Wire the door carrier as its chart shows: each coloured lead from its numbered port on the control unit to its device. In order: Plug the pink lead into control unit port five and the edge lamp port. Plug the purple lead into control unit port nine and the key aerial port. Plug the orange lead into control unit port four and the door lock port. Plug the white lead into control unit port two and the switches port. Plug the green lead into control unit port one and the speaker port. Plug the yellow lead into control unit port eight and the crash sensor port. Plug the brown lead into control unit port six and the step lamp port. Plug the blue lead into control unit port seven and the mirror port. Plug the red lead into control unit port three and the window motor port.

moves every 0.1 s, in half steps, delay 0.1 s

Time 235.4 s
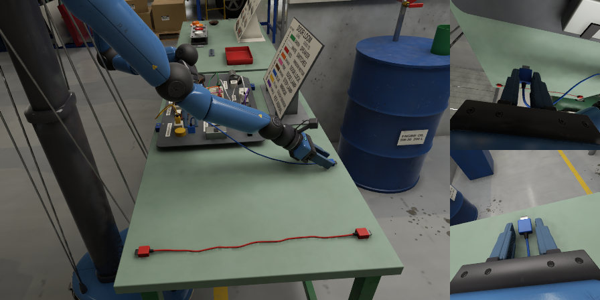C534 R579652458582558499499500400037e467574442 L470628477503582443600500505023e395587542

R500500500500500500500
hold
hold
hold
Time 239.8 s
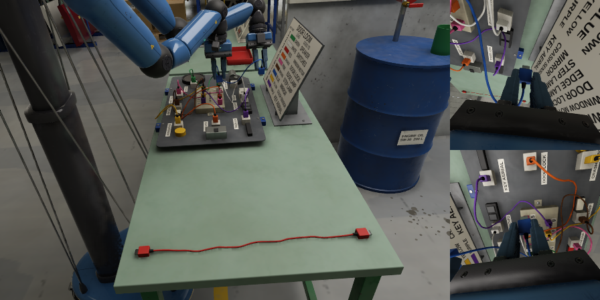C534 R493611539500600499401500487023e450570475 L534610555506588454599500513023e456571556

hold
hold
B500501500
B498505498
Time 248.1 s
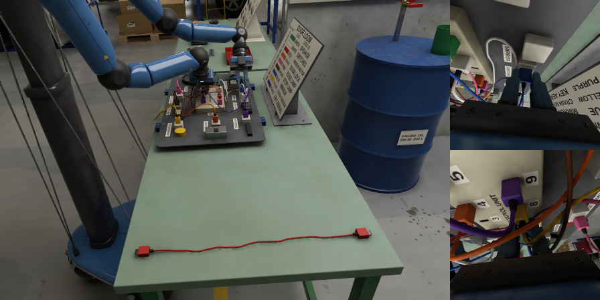C534 R474638572498582558400500496023e413584488 L516639578503580440600500504023e441569593

R499510498
R499516498
R499522498
R500526500 L500500500498500501500
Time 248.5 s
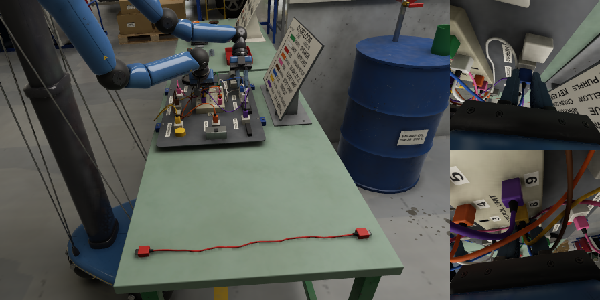C534 R474639572498581559400500496023e413584488 L516639578503580440600499505023e441569593

R497528500
R497528500
hold
hold
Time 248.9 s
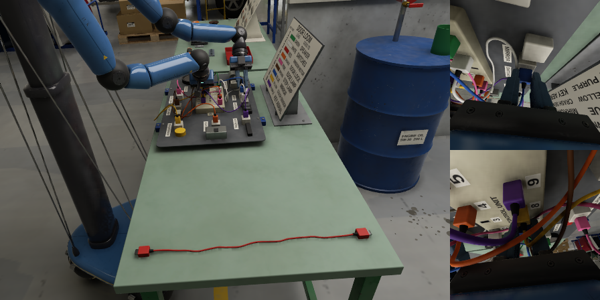C534 R474639572498580560400500496023e413584488 L516639578503580440600499505023e441569593

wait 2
R496518501
R496512501
R496504501
R496498501
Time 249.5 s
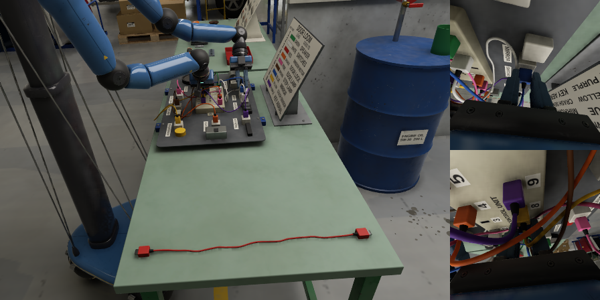C534 R474639572498581559400500497023e413584488 L516639578503580440600500505023e441569593

R496498501
hold
hold
R497494500
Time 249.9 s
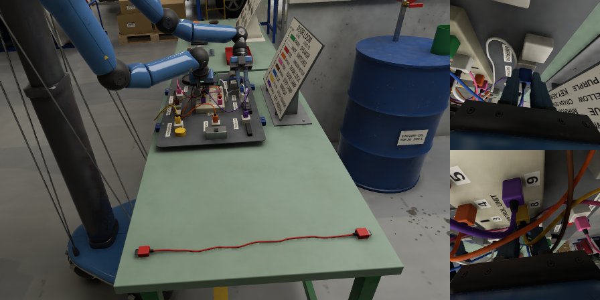C534 R474639572498582557400500497023e413584488 L516639578502580439600500504023e441569593

R497490500
R497486500
R497484500
R497488500
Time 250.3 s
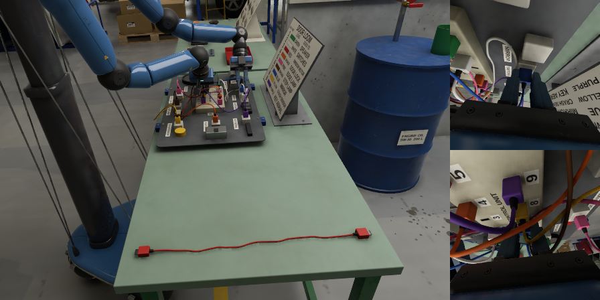C534 R474637572498582557400500496023e413584488 L516639578502579439600500504023e441569593

R497496500
R489500505
R481500511
R476500515
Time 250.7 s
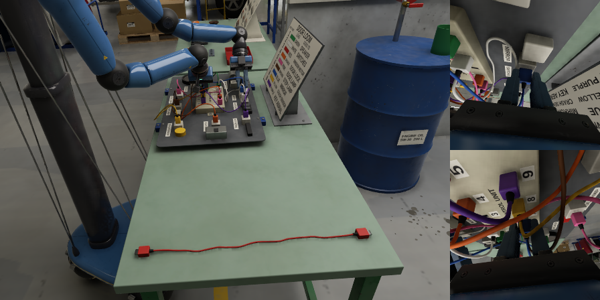C534 R473636572498582557400500496023e412584488 L516639578503580440600500505023e441569593

R474500516
R479500512
R486500508
R498500501
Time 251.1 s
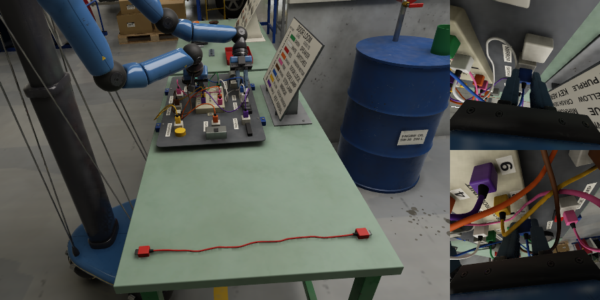C534 R468636575498582557400500496023e410585487 L516639578503580440600500505023e441569593

R508498494
R517498490
R524498485
R524500485
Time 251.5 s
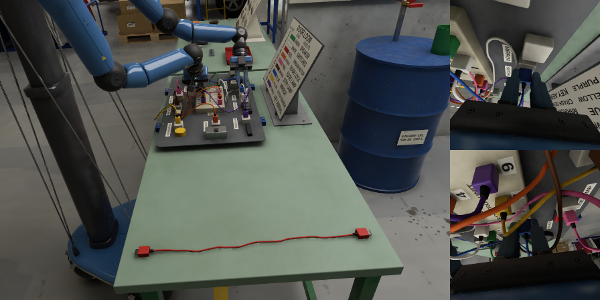C534 R469636574498582558400500496023e411585487 L516639578503580440600500505023e441569593

R522500487
R514500492
hold
hold
